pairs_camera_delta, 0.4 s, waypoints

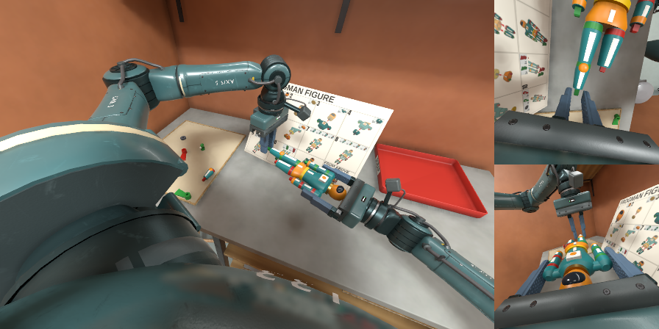R 180 42 490, -75 -49 43, 66 -53 54, 102. L 59 -54 566, 0 71 71, -65 53 -54, 20. Base. Head 47 44. Camera 526, 0 -72 -69

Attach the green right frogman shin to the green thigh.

R: position x=+0 y=+0 z=-1 rotation rx=+0.1 ry=-0.1 rz=+0.1 grip=-10 | L: position x=-6 y=-10 z=-4 rotation rx=+0.1 ry=+0.0 rz=+0.0 | base forward=+0 left=+0 turn_left=+0.0 | head pan=-0.5 tilt=-0.3
